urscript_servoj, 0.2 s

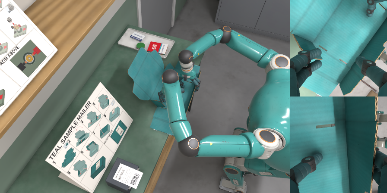R joints 123 48 -72 89 -73 99 70, 501 -54 26, -19 1 -98, -98 1 19, 59, tips 0 -38 145, 12 38 146, -12 38 146. L joints 124 62 -63 90 -73 93 -85, 555 106 114, 2 -25 -97, -81 -57 13, 60, tips 0 39 145, 12 -38 147, -12 -38 147. Torso joints 303. Base. Camera 338 827 1199, 26 -51 -82, -91 -41 -4
servoj([2.1448, 0.8415, -1.2584, 1.5494, -1.2693, 1.7214, 1.2233]) # right
rq_move(137) # right
set_thumb([0.000, -0.038, 0.145]) # right
set_index([0.012, 0.038, 0.146]) # right
set_middle([-0.012, 0.038, 0.146]) # right
servoj([2.1584, 1.0903, -1.0992, 1.5752, -1.2721, 1.6302, -1.4755]) # left
rq_move(133) # left
set_thumb([0.000, 0.039, 0.145]) # left
set_index([0.012, -0.038, 0.147]) # left
set_middle([-0.012, -0.038, 0.147]) # left
set_torso([0.303])
set_base([0.000, 0.000, 0.0000])

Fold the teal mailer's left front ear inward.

servoj([2.1237, 0.8278, -1.2703, 1.5227, -1.2639, 1.7214, 1.2030]) # right
rq_move(110) # right
set_thumb([0.000, -0.051, 0.146]) # right
set_index([0.012, 0.037, 0.146]) # right
set_middle([-0.012, 0.037, 0.146]) # right
servoj([2.1388, 1.2388, -1.0850, 1.7337, -1.2249, 1.6238, -1.1849]) # left
rq_move(134) # left
set_thumb([0.000, 0.038, 0.146]) # left
set_middle([-0.012, -0.038, 0.146]) # left
